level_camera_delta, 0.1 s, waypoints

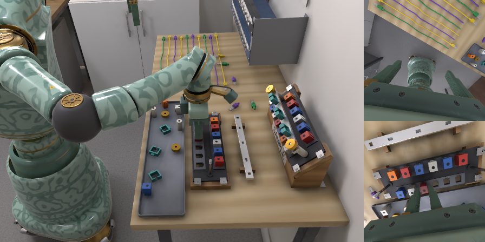R 22 568 590, 1 100 0, 0 0 -100, 21. L -183 397 1004, 0 100 0, 27 0 -96, 110. Camera 625, -3 67 75, 100 4 0

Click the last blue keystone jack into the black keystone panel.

R491481489500501501500 L500499500500500500500
